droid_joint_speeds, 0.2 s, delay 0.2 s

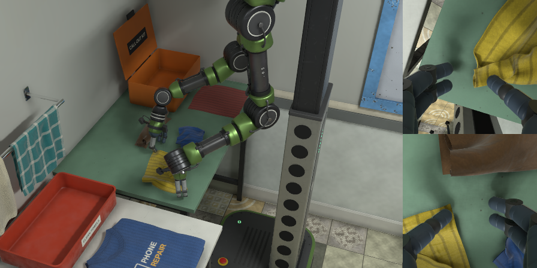R joints -34 18 53 28 -53 112, 484 75 22, 6 -17 -98, -4 -99 17, 44, tips 0 -31 145, 12 31 146, -12 31 146. L joints 44 -17 93 41 -97 68, 282 303 35, -3 -13 -99, 41 -91 10, 41, tips 0 30 145, 12 -29 147, -12 -29 147. Torso joints 799. Base. Camera -278 1647 1401, 27 -75 -60, -94 -34 1

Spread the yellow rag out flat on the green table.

[0.00, 0.00, 0.00, 0.00, 0.00, 0.00, 0.64, 0.000, 0.000, 0.000, 0.000, 0.000, 0.000, 0.000, 0.000, 0.000, -0.03, -0.05, 0.26, -0.05, -0.17, -0.05, 0.65, 0.000, 0.000, 0.000, 0.000, 0.000, 0.000, 0.000, -0.005, -0.001, 0.000, 0.000, 0.000, 0.00]
